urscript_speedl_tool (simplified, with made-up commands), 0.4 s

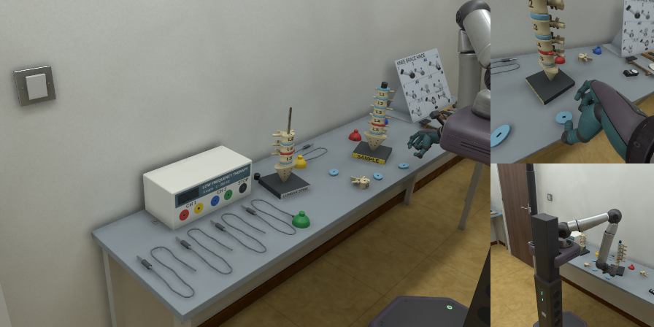R 650 756 1585, -52 85 -2, -4 0 100, 30, tips 16 16 107, 16 78 107, 6 44 74, -10 40 66, -21 39 60. Base. Camera 817, 2 46 89, 100 -4 0

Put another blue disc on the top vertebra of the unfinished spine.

speedl(in_tool([-0.024, 0.002, 0.038, 0.02, 0.01, -0.02]), a=5)
rq_move(176)
set_thumb([0.000, 0.000, 0.000])
set_index([0.000, 0.000, 0.000])
set_middle([0.000, 0.000, 0.000])
set_ring([0.000, 0.000, 0.000])
set_little([0.000, 0.000, 0.000])
set_base([0.000, 0.000, 0.000])
